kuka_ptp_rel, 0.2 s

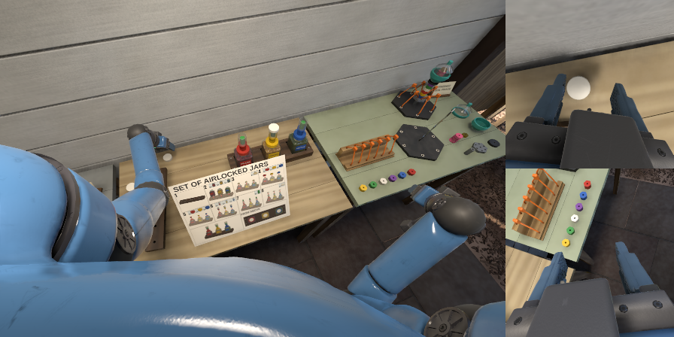R joints 30 -1 138 0 -94 1, 447 -428 317, 58 -34 -74, -52 -86 -1, 68. L joints 40 29 57 13 -66 -32, 570 567 81, 39 7 -92, 19 -98 1, 62. Torso joints 828. Base. Camera 96 17 887, 49 12 -86, 24 -97 0

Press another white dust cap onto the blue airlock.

R: PTP_REL {A1 -0.08, A2 0.04, A3 -0.08, A4 -0.06, A5 0.02, A6 0.04}
R: GRIP(68.3)
L: PTP_REL {A1 1.30, A2 -1.20, A3 -0.89, A4 0.49, A5 3.50, A6 -0.03}
